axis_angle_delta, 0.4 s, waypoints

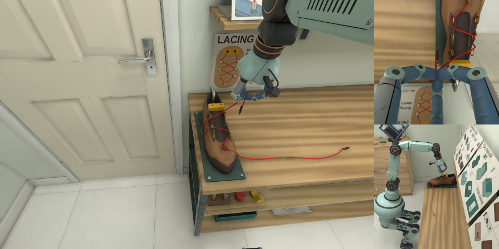R 475 5 1010, 21 2 -98, 48 87 12, 0, tips 0 -8 134, 6 5 135, -5 4 133. Base. Head -5 46. Camera 91 203 1305, 70 -6 -72, -8 -100 0

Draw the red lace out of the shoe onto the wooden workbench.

position: 1.1 -8.6 -4.4; rotation: -0.19 0.00 0.98 13.8; thumb: 0.0 0.6 -0.4; index: -0.8 -0.6 -0.6; middle: 0.6 -0.4 -0.5
base: 0.0 0.0 0.0
head: -0.1 0.0
